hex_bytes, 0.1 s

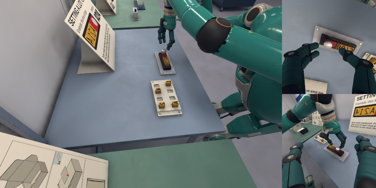R 221 264 779, -55 23 -80, -77 23 60, 126, tips 0 -75 146, 12 74 147, -12 74 147. L 131 397 673, 0 100 1, 37 1 -93, 49, tips 0 33 145, 12 -33 146, -12 -32 146. Base. Camera 495, 0 77 64, 100 0 0

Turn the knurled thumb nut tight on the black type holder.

8008008008008008000008008008008008008008008008007F98777388008008009E0800800800800800800800800800800800800
